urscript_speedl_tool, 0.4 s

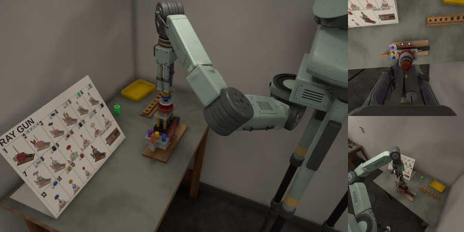R 4 504 845, 0 100 0, 46 0 89, 35. Base. Camera 1571, 4 61 79, 100 -6 0

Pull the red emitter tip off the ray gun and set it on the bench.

speedl(in_tool([0.000, -0.001, 0.017, 0.00, 0.00, 0.00]), a=5)
rq_move(194)
set_base([0.000, 0.000, 0.000])
